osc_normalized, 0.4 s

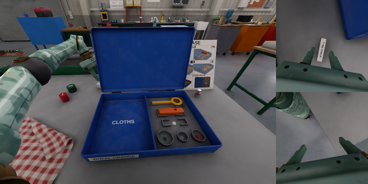R 390 -327 148, 1 0 -100, 98 18 1, 110. L 617 487 85, 5 -43 -90, -99 -11 -1, 47. Base. Head 25 39. Camera 220 37 400, 71 33 -62, 43 -90 0

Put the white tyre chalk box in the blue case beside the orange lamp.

[0.000, 0.000, 0.000, 0.000, 0.000, 0.000, -1.00, -0.003, -0.014, -0.060, 0.000, 0.000, 0.000, 0.21, 0.000, 0.000, 0.000, 0.000, 0.000]
